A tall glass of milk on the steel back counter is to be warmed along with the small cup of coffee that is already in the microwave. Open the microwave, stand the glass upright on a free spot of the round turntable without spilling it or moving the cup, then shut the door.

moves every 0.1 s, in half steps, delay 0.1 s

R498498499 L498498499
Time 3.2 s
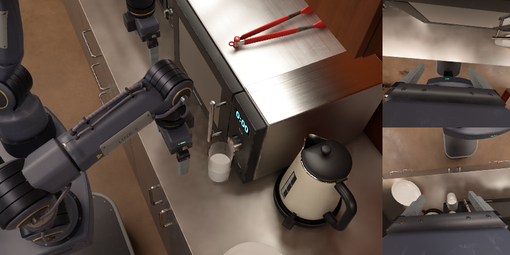C557 R484713375500600500460500591110e424663326 L465717455500600500540500408110e387662464

R498502499501500503500
R497506501505502508500 L499500497501502498497
R499512504511506517500 L502500494501502496500
R499520504518510526500 L505500491500504496496
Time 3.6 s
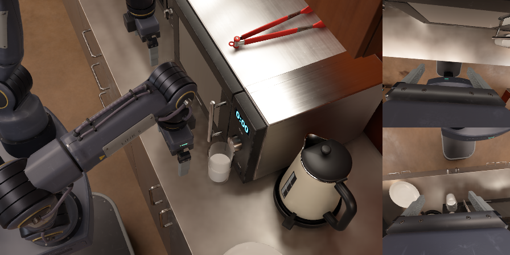C557 R484714375496600503461496592110e424663326 L465717455500600500539500408107e387662464

R500528504523512534500 L509500486500504494500
R502532505528516540500 L513502483501506492495
R502532505531520544500 L516502480502508490500
R502530505533522544500 L517504477502510488493
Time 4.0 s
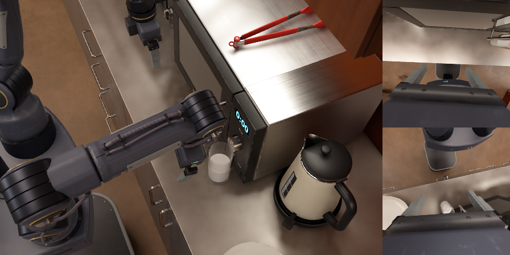C557 R485720376472593521475471592110e431664328 L468718452505600500536498407099e387662463

R504528508533524542500 L521504472501510485500
R505528508531528542500 L525502469502512484493
R506526507530532539500 L528504466503514482500
R508526507528534538500 L529504464503514482493
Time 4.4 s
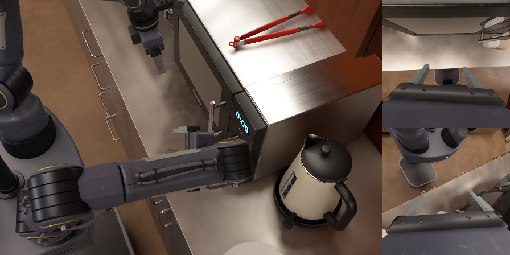C557 R487726378452573549505447584110e440667328 L474719446516599501528497404085e387662462

R510524508527534536500 L530504464503514482500
R512522509525536535500 L530504464503514482492
R512522507525538535500 L529504462503514480500
R513524505525540535500 L529502462501514479493
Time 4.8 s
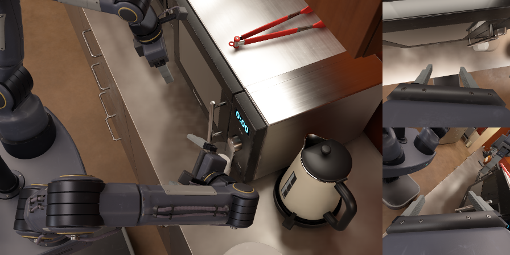C557 R489731379452547574541437566110e446671325 L481720438529596501517496402070e388662461

R516522504522540534500 L529504464501516481500
R516524504522542534500 L531504463503516482492
R518522504520544533500 L531502463503514480500
R518524503520544533500 L529502462503514480494
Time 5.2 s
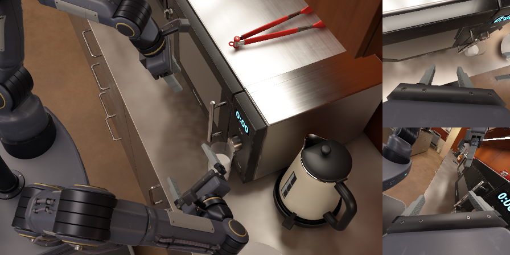C557 R493737380468523592572443539110e450675322 L487721430541591499506496400055e390662459

R518524503518544532500 L527502463501514481500
R519524501516544532495 L528502466503514482495
R519524501515546533500 L525502469502514484500
R520524499515546533487 L521502472501512485496
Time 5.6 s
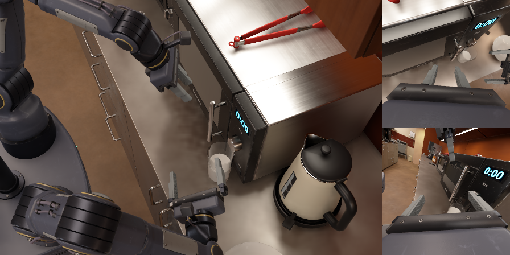C557 R498742380496506600592460506110e451677319 L494722422553585496495498400044e391662457

R520526499513546533500 L517502477500510487500
R520528497511546534487 L514500480500508487500
R518526496511542532500 L511500483502506490500
R517524496510538529500 L509500488500504494497
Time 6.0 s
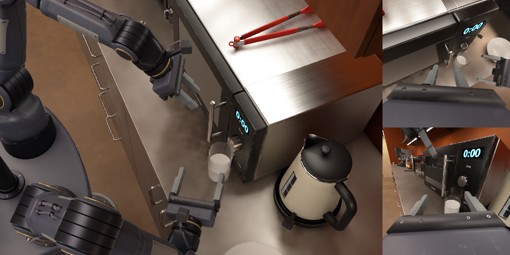C557 R503748380529499596595485471091e451678317 L498722417560580492488499401040e393662456

R512518496507530522500 L505500491500504496500
R507510498503520514500 L502498494
R500504500502510507500 L499498497501502498500
R497502501501504503497
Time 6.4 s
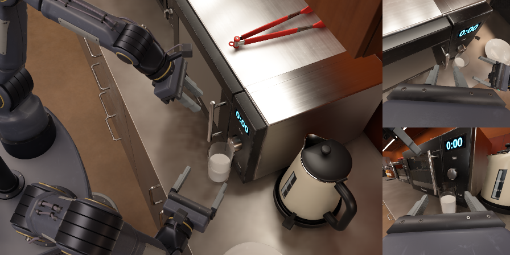C557 R505751379547500588588500453091e451678317 L500723415562578491486500401037e394663455

R497500501 L497500501
hold
hold
hold
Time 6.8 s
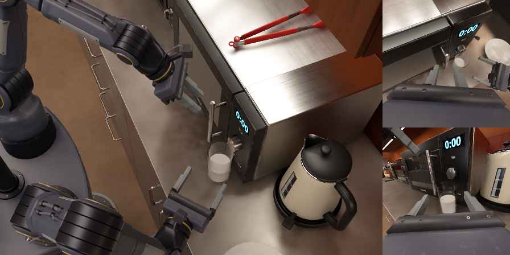C557 R505752379548500588588501452088e452678317 L500723415562578491486500401037e394663455

hold
hold
hold
R497496503 L495496502
R495494502
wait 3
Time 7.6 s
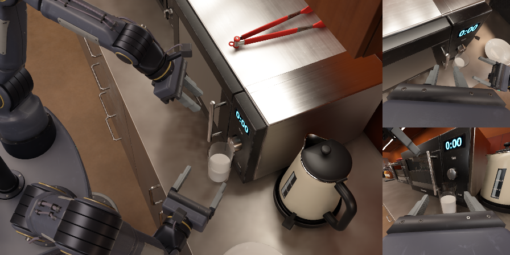C557 R505751379547500588588500453088e451678317 L500722415562578491486500401037e394663455

R500500506500502500500 L500502500
R502504511500506500500 L503508499
R505508521501512498500 L509516499
R508510531501518498500 L515520499
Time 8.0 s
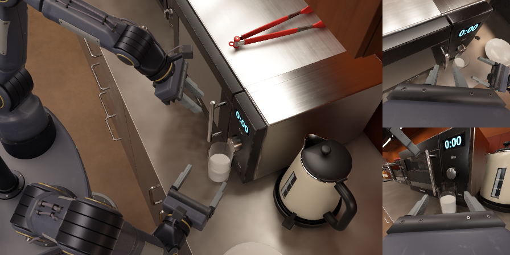C557 R506752380550500586586500450088e452678317 L500724415562578491486500401037e395663455

R512514541500526500500 L520524499
R517518545500530500500 L520526499
R523520547500532500500 L520526497
R528518545500530500500 L520526497
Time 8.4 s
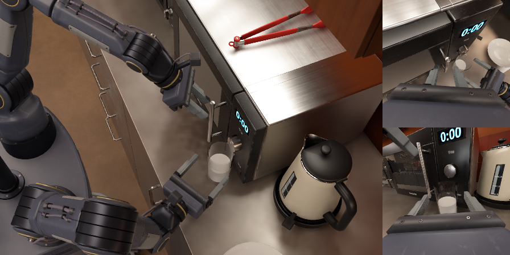C557 R509755388563499577577500437088e458682320 L504729414562578491486500401037e399664453

R529514537498524499500 L518524498
R529508530497520501500 L516522497
R523504524500514500500 L511516498
R516502515500508500500 L506510500
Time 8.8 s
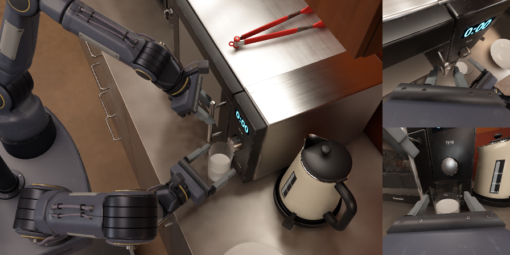C557 R516758396577500563563500423088e467687326 L509735413562578491486500401037e404666451

R506500507500504500500
R501498503500502500500 L498500499
hold
R497498501500500500460 L498498499501500498464
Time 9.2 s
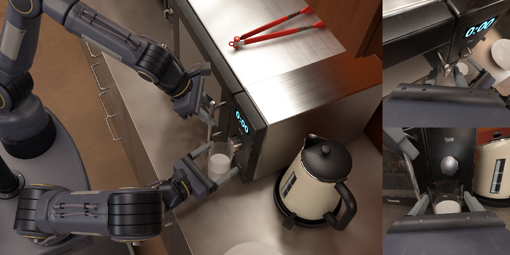C557 R518759398579500561561500421088e469688328 L510736413562578491486500401037e406667451

R497498501500500500460 L497498501
R497498501500500500460
hold
hold
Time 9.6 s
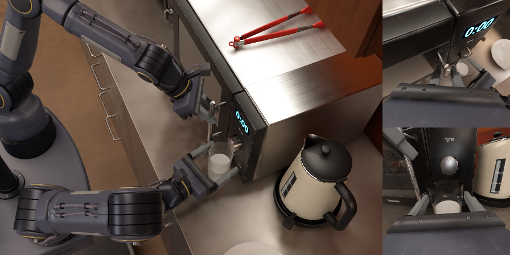C557 R518759398579500561561500421086e469688328 L510736413563577491486500401017e405667450

R497498501500500500466
L497498501500500500500
hold
hold
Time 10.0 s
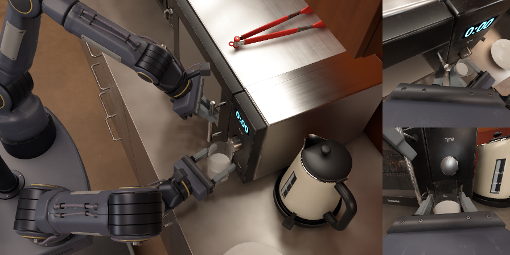C557 R518759398579500561561500421066e469688329 L510736413563577491486500401012e406667450

hold
R491492495500498500500
R486488486500494500500 L496498500
R475484476501486498500 L485498499500504500500
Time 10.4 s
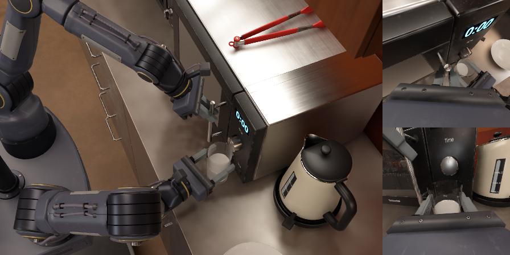C557 R517758397578501562562500422066e468688328 L510736413563577491486500401012e405667450

R468482467501478498500 L471498493500508500500
R462470464501472498500 L449498487500514500500
R459456466501468498500 L425498483500522500500
R466454477500472500500 L410498483500526500500
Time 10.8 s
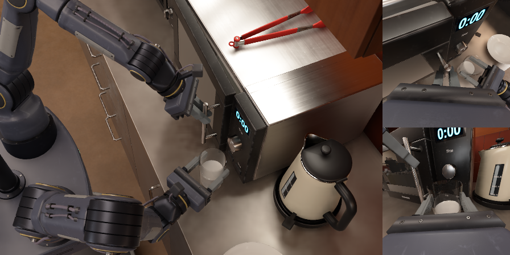C557 R511754390567500574574500433066e460682322 L504736411562577486478500403012e402665453

R474460488498480499500 L398498487502530501500
R482470504500488500500 L388498492502534501500
R484478513 L386498498502534501500
R485482522501498498500 L382498507502536501500
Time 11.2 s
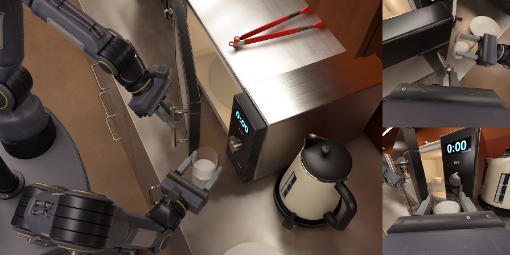C557 R506747388556501583583501444066e449675320 L482736408557577471455500411012e389663462

R484484530 L382498513502536501500
R481488544500498500500 L385500521502536501500
R478490560500496500500 L386500530502534501500
R473492573500494500500 L388500537502534501500
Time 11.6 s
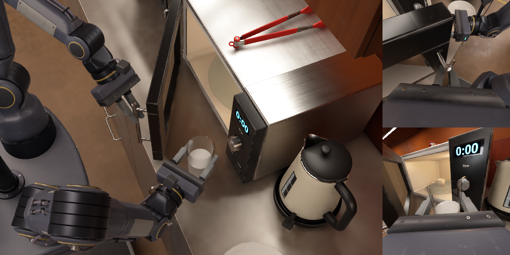C557 R503744396555500583583500445066e448674322 L458736411547577457432500427012e369662471

R472494579500492500500 L391500545502536501500
R472496581500492500500 L396500551502536501500
R472496581500492500500 L397500558502536501500
R472496581500492500500 L401500563502536501500
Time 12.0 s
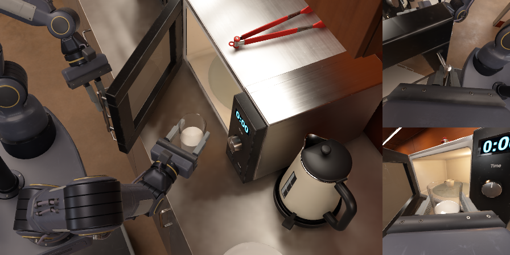C557 R497744413551500586586500449066e453675326 L436735421533577446415500448012e346664466

R472494579501492498500 L406500567502534501500
R473494577501492498500 L416500569502534501500
R475494567500494500500e526512533 L429500563502530501500
R479496550 L447500551502522501500
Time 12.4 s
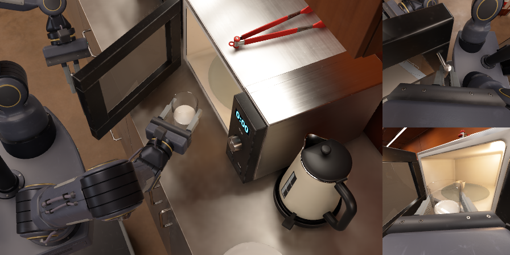C557 R492743430546500589589500454066e459677335 L418735435519577439404500471012e334666460

R486496531500496500500 L465500532502514501500
R493496512 L480500514
hold
hold
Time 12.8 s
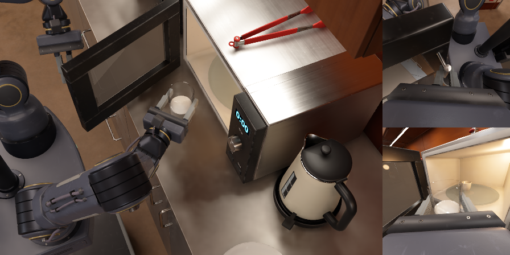C557 R490743436544500590590500456066e462678339 L413735441513577438402500480012e333667459

hold
hold
hold
hold
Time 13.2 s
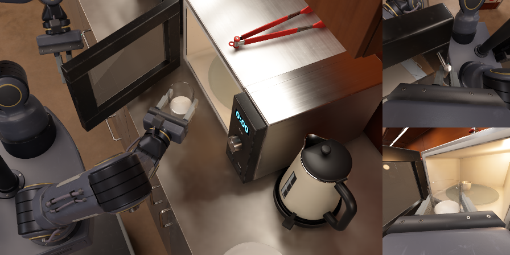C557 R490743436544500590590500456066e462678339 L413735441513577438402500480012e333667459

R497498497
hold
hold
hold
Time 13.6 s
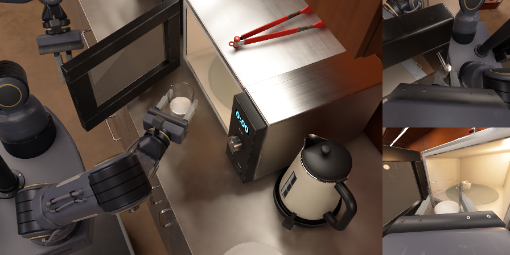C557 R490743436544500590590500456066e462678338 L413735441513577438402500480012e333667459

R507496503502502501500
R519496511
R538498525500504500500
R553498535500506500500
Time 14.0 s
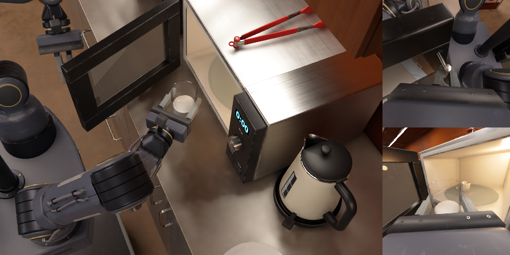C557 R493743437545500589589500455066e463679339 L413735441513577438402500480012e333667459

R565496544501508498500
R572498546500508500500
R575498550500508500500
R574496547500508500500
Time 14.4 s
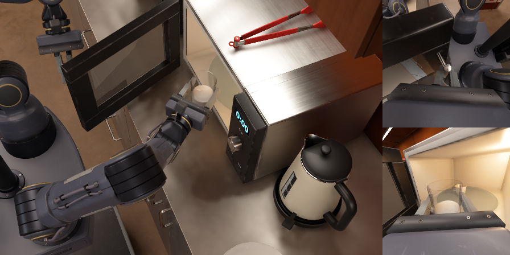C557 R508743447550500587587500450066e468683345 L413735441513577438402500479012e332667458

R574496549500508500500
R574496547500510500500
R574496547500510500500
R569496545500508500500
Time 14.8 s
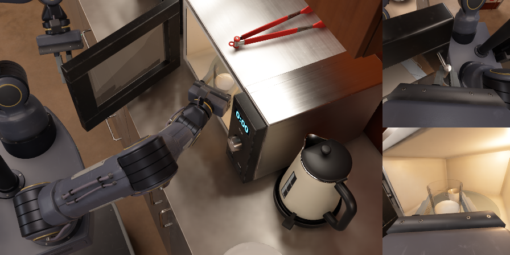C557 R524743458555500584584500445066e473688354 L413735441513577438402500479012e332667458

R559500537500506500500e522534532
R541504526501504498500
R523510513
R506512502500502500538
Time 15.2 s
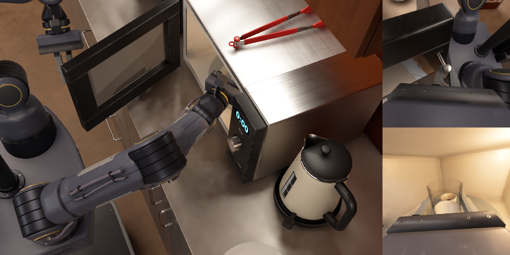C557 R535744465558500582582500442066e477694360 L413735441513577438402500479012e332667458

R499508497
hold
hold
hold
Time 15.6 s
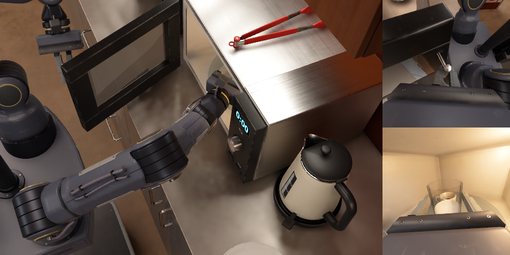C557 R536746466558500581581500442085e478696362 L413735441513577438402500479012e332667458

hold
hold
hold
R490494492
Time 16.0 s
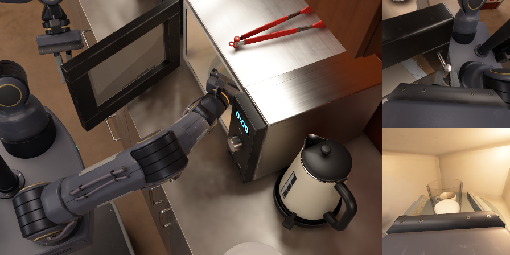C557 R536746466558500581581500442104e478696362 L413735441513577438402500479012e332667458

R480492484
R468490471500498500500
R457490460
R448488455501498498500
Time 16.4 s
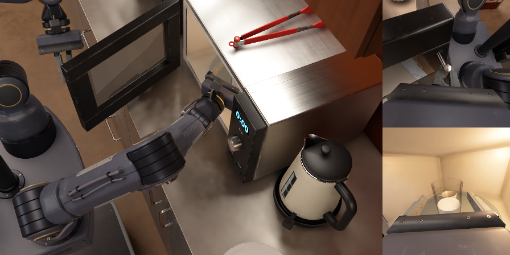C557 R531745461558501582582500442104e477693359 L413735441513577438402500479012e332667458

R444494449500496500500
R438498438500496500500
R432498430502494501500
R429498422500494500500
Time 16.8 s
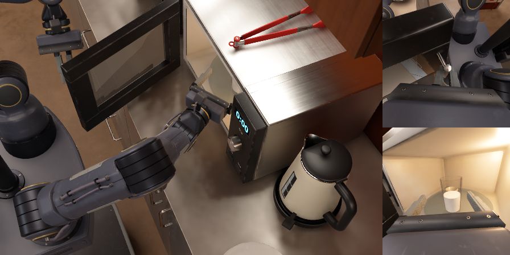C557 R519744450556501583583500444104e472687351 L413735441513577438402500479012e332667458

R434496420500494500500 L496500494
R440498416501494498500 L503500486502496501500
R446498411501492498500 L514500475502492501500
R453498408500492500500 L531500456502484501500
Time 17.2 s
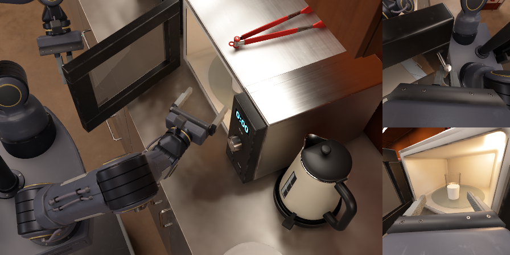C557 R506744433552500585585500448104e465681340 L414735440514577438403500477012e332667459

R462498402500492500500 L550500442502476501500
R471500400502494501500 L568500432502470501500
R483500397502494501500 L580500430500466500500
R491500398500494500500 L587500434500464500500
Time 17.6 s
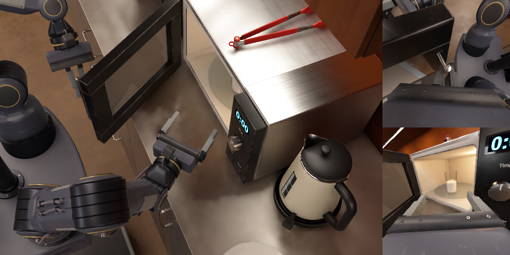C557 R498744412548500588588500452104e455676328 L426735428525578442409500460012e336666461

R496500398498494499500 L591502440500464500500
R498500409500494500500 L596502448500464500500
R501500423 L601502452500464500500
R503500448 L605500460500464500500
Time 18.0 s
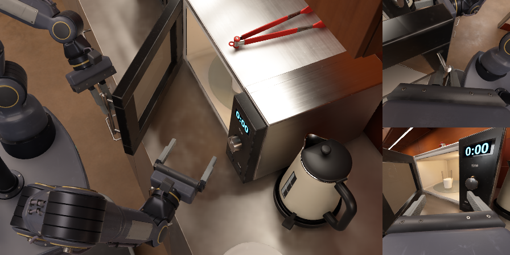C557 R497744392545500589589501455104e446673320 L445735416539578451422500437012e350663468

R501500468500498500500 L607500465499464497500
R499498485 L610500473499464497500
R500498496 L611500482499464497500
L615500490499464497500
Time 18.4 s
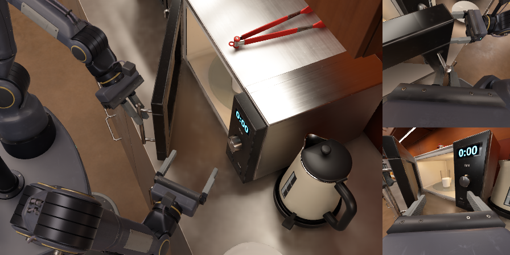C557 R498744386544500590590501456104e444673319 L468735409551578463442500419012e373662471

L612500497499464497500
L611500505501464498500
L608500513500464500500
L596500517501468498500
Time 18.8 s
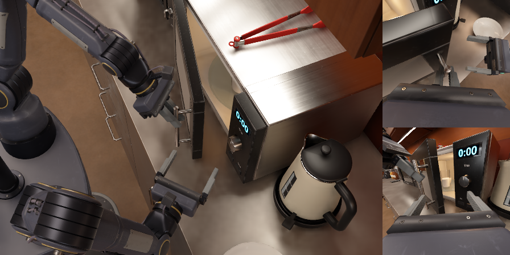C557 R498744386544500590590501456104e444672319 L491735408559578478464500407012e392663463

L578500519501472498500
L559500518501480498500
L543500516501484498500
L535500515501488498500
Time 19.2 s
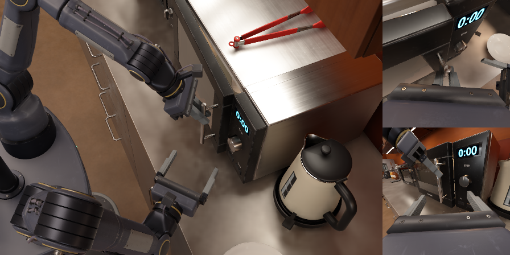C557 R498744386544500590590501456104e444672319 L505735411561578487480500402012e403666455

L535500515501488498500
L534500517501488498500
L532500516501488498500
L525500514
